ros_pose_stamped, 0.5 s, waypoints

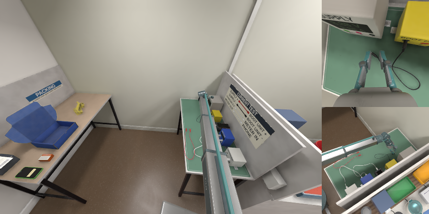R 1126 -20 94, 34 -37 -87, -89 -42 -17, 22. Base. Camera 36 195 877, 74 23 -63, 29 -96 0
pose: {position: {x: 1.1256, y: -0.0197, z: 0.0943}, orientation: {x: 0.804, y: -0.535, z: 0.253, w: 0.060}}
gripper: {position: 0.0219}
base: {forward: 0.0000, left: 0.0000, turn_left: 0.000}

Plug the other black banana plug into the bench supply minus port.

pose: {position: {x: 1.1261, y: -0.0198, z: 0.0933}, orientation: {x: 0.804, y: -0.535, z: 0.252, w: 0.059}}
base: {forward: 0.0210, left: -0.1027, turn_left: 0.103}
